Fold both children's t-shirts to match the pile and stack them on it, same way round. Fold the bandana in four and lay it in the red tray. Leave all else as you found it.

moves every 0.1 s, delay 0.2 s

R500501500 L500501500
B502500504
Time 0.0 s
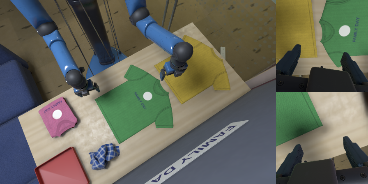C573 R421721315500600500405500470094e378662383 L537689329500600500405500470094e496654393

B509499516
B517497531
B524497542
B527497549
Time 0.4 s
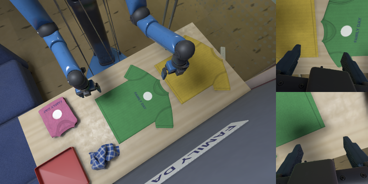C573 R425721314500600500406500467094e380662380 L540688331500600500406500467094e497654393

B528497551
B526497547
B521497537
B513498525
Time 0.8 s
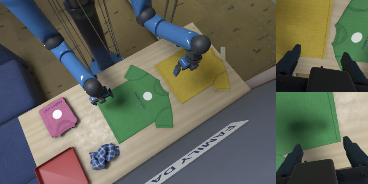C573 R446721303500600500412500453094e389662365 L557689338500600500412500453094e503654394

hold
hold
hold
hold
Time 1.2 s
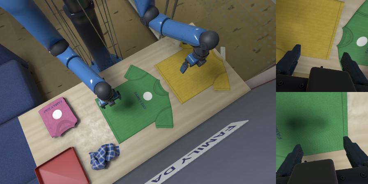C573 R454721301500600500415500448094e396662356 L563689342500600500415500448094e507654395

hold
hold
R501501496500496500500 L499504496500503500500 B500500500
R501500494500493500495 L496505495500507500495
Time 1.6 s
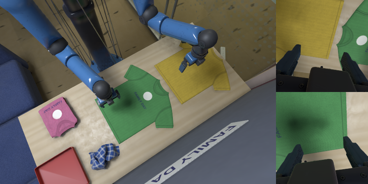C573 R453721302500600500415500448094e396662357 L562689343500600500415500448094e507654395

R500499492500491500500 L494505494500510500500
R500498491500489500492 L494506493500511500492
R501498489500488500500 L494507492500512500500
R502499487500487500497 L494509490500513500500
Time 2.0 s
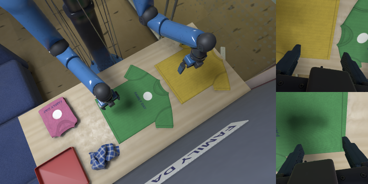C573 R454721299500600500421500439086e397662355 L561691340500600500409500458094e506654394

R502500486500486500500 L493510489500514500497
R502499486500485500496 L492509489500515500493
R502498486500484500500 L492509489500516500500
R502497485500483500495 L491510488499517500495
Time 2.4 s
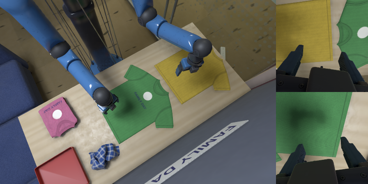C573 R455720293500600500436500424079e399661352 L558694336500600500403500478079e505654393

R501498485500482500500 L491511488500518500500
R502498484499482500496 L491511487500518500496
R502499483499482500500 L491511486500518500500
R502498483500482500496 L491511487500518500496
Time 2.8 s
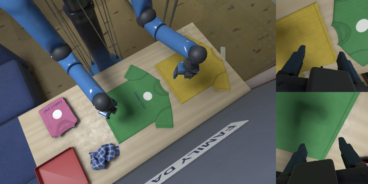C573 R455719286500600500458500409070e403660347 L554699330500600501400500504070e504654391

R502498484500482500500 L491511487500518500500
R502498483500482500495 L491511487499518500495
R502498483500482500500 L491511487499518500500
R502498484500482500496 L491511487500518500496
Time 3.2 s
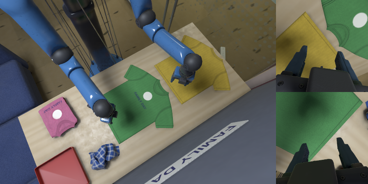C573 R456718279500600500485500401061e406658342 L550703324500600501405500532061e503653389

R502498485500482500500 L491511487500517500500
R501498485499483500497 L491510488500517500497
R502498485499484500500 L491510489500516500500
R502499486500485500497 L492509489500515500497
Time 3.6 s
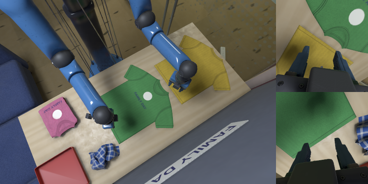C573 R457716271500600500513500401054e409655336 L546708319500600500417500556054e502652386

R502498486500486500500 L493509489499515500500
R501499488500486500497 L493508490499514500497
R501499489500487500500 L494508492500512500500
R501499490500489500500 L495507492500511500500
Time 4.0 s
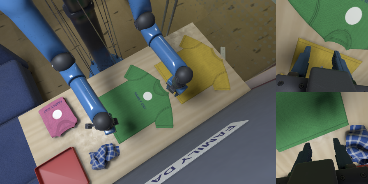C573 R458716265500600500535500406048e411652331 L543712314500600500433500574048e502650383

R501499491500491500500 L495506493500510500500
R501499493499492500500 L495505494500508500500
R501499496499495500500
R500501499500499500497 L499502500500501500497
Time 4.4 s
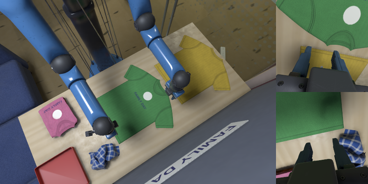C573 R458715261500600500550500413048e413649327 L540715310500600500446500584048e501649380

R500501500500500500497 L500501501500500500497
R500500501500500500497
R500500501500500500497
R499501501500500500497
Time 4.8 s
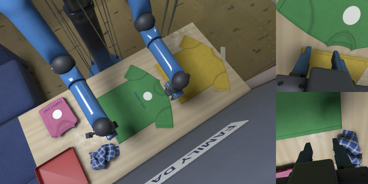C573 R458715260500600500552500415048e413649326 L540715310500600500448500585048e501649379

hold
R500501500
hold
hold
hold
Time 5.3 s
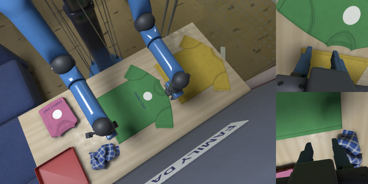C573 R458715260500600500552500415045e413649326 L540715310500600500448500585045e501649379

R500502500 L500502500
R500508500e500507500 L500508500e500508501
R499516500e500516500 L500515500e500517501
R499522500e500521500 L500522500e500522501
R500526500e500521499 L500526500e500521500
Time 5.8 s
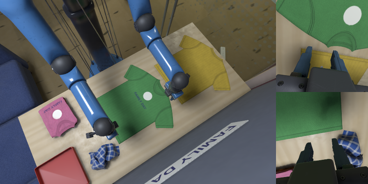C573 R458717260500600500552500415045e413650326 L540718310500600500448500585045e501650379

R500526500e501520499 L500526500e500521500
R500523500e500520500 L500523500e500521500
R500521500e500520500 L500521500e500521500
R500520501e500520500 L500521500e500521501
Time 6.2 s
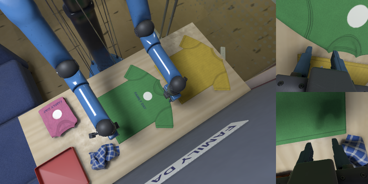C573 R458728260500600500552500415045e413659326 L540728310500600500447500585045e501659379

R500520500e500520500 L500520500e500521501
R500521500e500520500 L500520500e500521501
R500517500e500520500 L500518500e499521501
R500510500e500517501 L500511500e499517501
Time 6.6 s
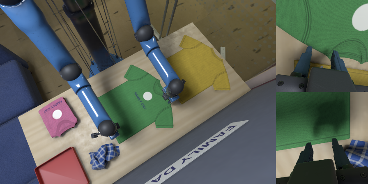C573 R458736260500600500552500415045e413668326 L540736310500600500448500585045e501668379

hold
hold
hold
hold
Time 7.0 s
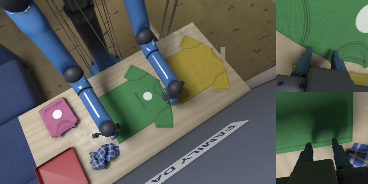C573 R458741260500600500552500415045e413675326 L540741310500600500447500585045e501675379

hold
R500504500 L500504500
R500507501 L500506500
R500508501 L499507500
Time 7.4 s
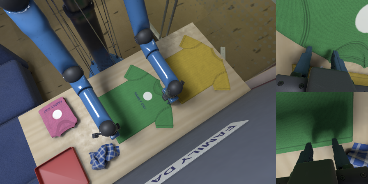C573 R458741260500600500552500415045e413675326 L540741310500600500447500585045e501675379

R500508500 L499508500499501500500
R500509500 L500509501
R500509500 L500509501
R500508500 L500508500
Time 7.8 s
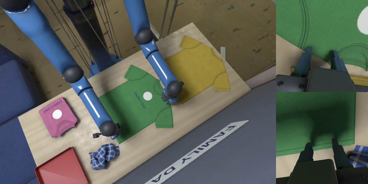C573 R458744260500600500552500415045e414675326 L540744310500600500448500586045e501675379

R500507500 L500506500
L500504500
hold
hold
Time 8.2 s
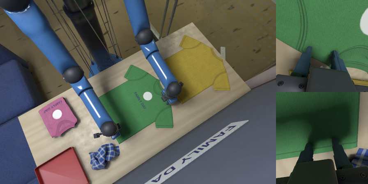C573 R458747260500600500552500415045e414674325 L540747310500600500448500586045e502675379

hold
R500501500501501500500
R500502500 L500502500
R500502500500500500500
L500502500
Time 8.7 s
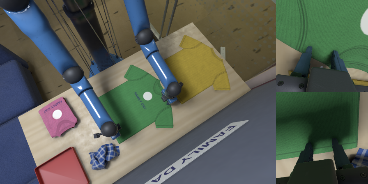C573 R458747260500600501552501414045e414674325 L540747310500600500448500586045e502675379

R500502501 L500502500
L500503500
R500503500 L500504500
hold
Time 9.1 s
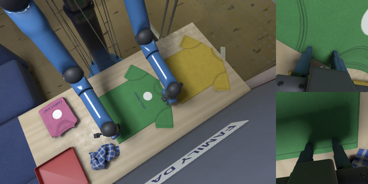C573 R458748260500600500552500414045e414674325 L540748310500600500448500586045e502674379

hold
L500503500
R500503500
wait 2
R499503500500500500493 L500503500500500500493
hold
R500504500 L500504500500500500493
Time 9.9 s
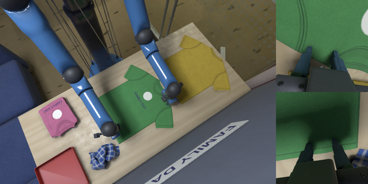C573 R458748260500600500552500414045e414674325 L540748310500600500448500586045e502674379

hold
hold
L500503500
R500504500500500500494 L500503500500500500494
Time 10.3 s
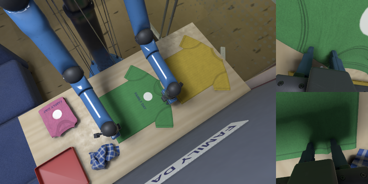C573 R458748260500600500552500414038e414674325 L540748310500600500448500586038e502674378

L500504500
hold
hold
hold
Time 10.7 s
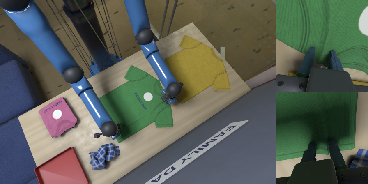C573 R458748260500600500552500414032e414674325 L540748310500600500448500586033e502674379

hold
R499504501501500500494 L500503500500500500494
hold
L500504500
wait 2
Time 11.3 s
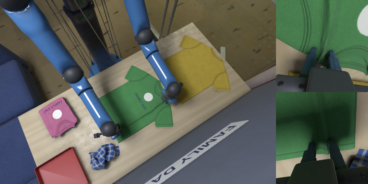C573 R458748260500600500552500414032e414674325 L540748310500600500448500586027e502674379

L500503500
R500505500500500501494 L500503500500500500494
hold
L500504500
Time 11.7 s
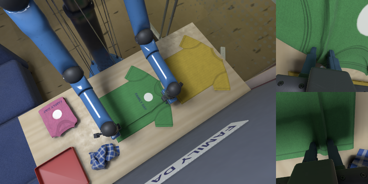C573 R458748260500600500552500414021e414674325 L540748310500600500448500586027e502674379

hold
R499504500
hold
R500505500501500500494 L500503500500500500494
hold
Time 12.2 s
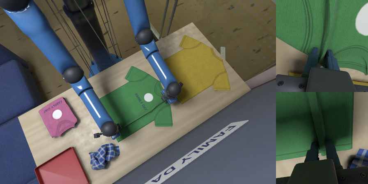C573 R458748260500600500552500414021e414674325 L540748310500600499448501586021e502674379

R499504501
R499504501500500500500 L500504500
hold
hold
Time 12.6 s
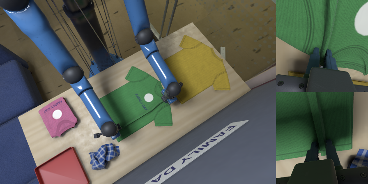C573 R458748260500600500552500414021e414674324 L540748310500600499448501586016e502674379

R500505500 L500503500
hold
R499504500500500500495 L500504500500500500494
hold
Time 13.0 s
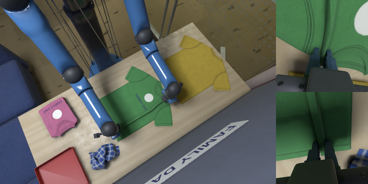C573 R458748260500600500552500414015e414674325 L540748310500600499448501586016e502674379

hold
L500504500501500500494
hold
L500504500500500500507
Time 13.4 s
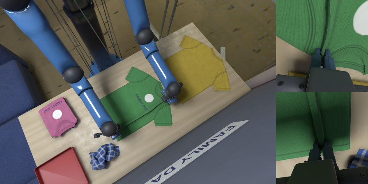C573 R458748260500600500552500415011e414674325 L540748310500600499448501586005e502674379

R500505501501500500503
hold
R499504501
hold
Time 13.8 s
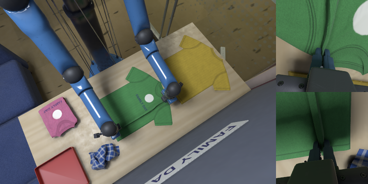C573 R458748260500600500552500414011e414674325 L540748310500600499448501586011e502674379

R499504500500500501493 L500504501500500500494
L500504501500500500494
R500505500 L500504500501500500494
hold
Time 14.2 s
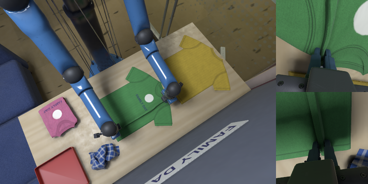C573 R458748260500600500552500415014e414674325 L540748310500600499448501586012e502674379

L500505501
R499505501 L500505501500500500503
L500504501500500500495
hold
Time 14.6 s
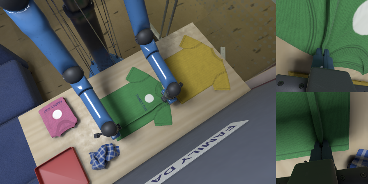C573 R459748260500600500552500415006e414674324 L540748310501600500448501586005e502674378

R499505501501500500500
hold
hold
hold
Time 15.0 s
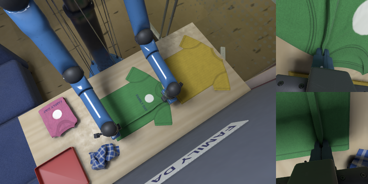C573 R459748260500600500552500415006e414674325 L540748310501600499448501586004e502674379

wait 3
R499506501
hold
R499505501
hold
hold
R499506501
hold
R499505501
L500505500
hold
R499506501 L500504501
hold
